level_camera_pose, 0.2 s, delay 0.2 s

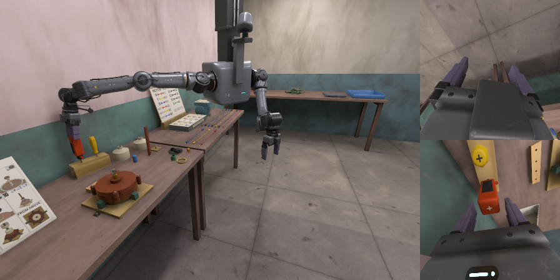R -725 347 949, -10 98 -14, 81 0 -59, 64. L 329 507 992, 0 100 0, -81 0 -58, 94. Base. Camera 1374, -1 38 93, 100 3 0
R319587487490598486581500441064 L582627498500600500419500442094 B500500500

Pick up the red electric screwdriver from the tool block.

R319595487490598486581500441064
